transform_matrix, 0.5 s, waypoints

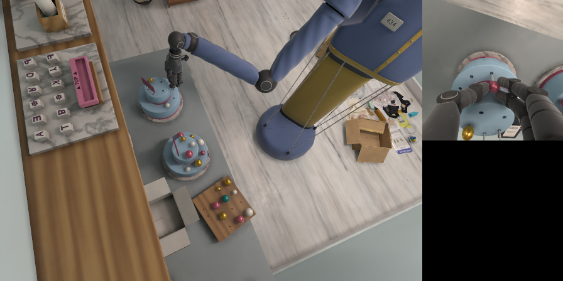R 647 -778 181, 25 -1 -97, 39 92 9, 13, tips 0 -18 176, 15 18 177, -15 16 178. Base. Camera 1157 -250 1262, -31 -13 -94, -57 82 7
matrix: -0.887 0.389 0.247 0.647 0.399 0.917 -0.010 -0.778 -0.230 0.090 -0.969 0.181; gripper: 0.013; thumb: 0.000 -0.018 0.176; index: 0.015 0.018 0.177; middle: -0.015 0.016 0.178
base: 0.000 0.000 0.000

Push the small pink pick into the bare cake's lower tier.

matrix: -0.889 0.390 0.242 0.646 0.397 0.918 -0.020 -0.779 -0.230 0.078 -0.970 0.160; gripper: 0.000; thumb: 0.000 -0.009 0.173; index: 0.015 0.009 0.174; middle: -0.015 0.011 0.175
